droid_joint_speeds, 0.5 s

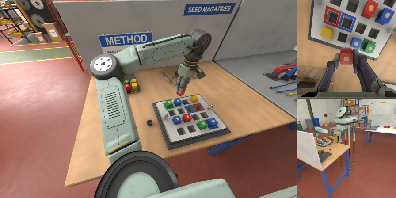R joints -15 107 78 99 -109 -99 -108, 615 -295 121, 1 1 -100, -35 94 0, 33. Torso joints 619. Base. Camera 233 -17 497, 66 -14 -74, -21 -98 0

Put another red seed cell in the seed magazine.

[0.41, 0.02, 0.02, 0.02, -0.02, 0.03, 0.11, 0.79, -0.001, 0.000, 0.000, 0.000]
